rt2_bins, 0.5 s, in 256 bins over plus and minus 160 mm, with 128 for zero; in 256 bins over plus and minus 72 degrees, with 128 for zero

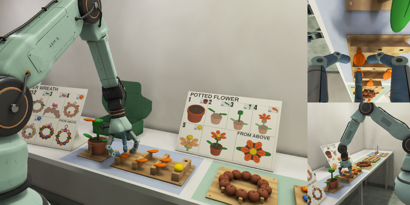R 466 -10 49, -2 -24 -97, 87 -49 10, 44, tips 0 -30 133, 26 15 133, -26 15 133. Base. Camera -310 -501 457, 88 42 -21, 44 -90 3

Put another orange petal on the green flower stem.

0 128 128 119 128 128 128 197 128 134 128 124 125 128 132 126 128 128 128 128
